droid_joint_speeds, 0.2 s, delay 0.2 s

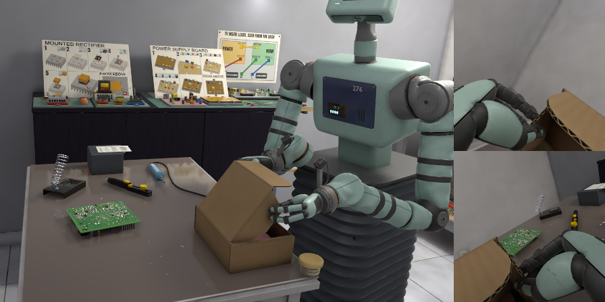R joints 24 5 -46 115 -16 -110 170, 486 -44 136, 84 33 -43, 35 -94 -2, 1, tips 13 34 104, 19 48 107, 3 48 106. L joints 9 11 -14 118 -8 -43 120, 541 153 137, 73 -64 -23, -66 -75 -2, 0, tips 14 -36 103, 19 -48 105, 0 -48 107. Torso joints 190. Base. Camera 1190 764 513, -61 -74 -27, -78 62 7

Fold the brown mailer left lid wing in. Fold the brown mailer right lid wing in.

[-0.23, -0.05, 0.01, -0.15, -0.40, 0.36, -0.01, 1.00, 0.000, 0.000, 0.000, 0.000, 0.000, 0.000, 0.000, 0.000, 0.000, -0.19, -0.27, 0.20, -0.35, -0.60, 0.93, 0.09, 1.00, 0.000, 0.000, 0.000, 0.000, 0.000, 0.000, 0.000, 0.000, 0.000, 0.000, 0.000, 0.000, 0.00]
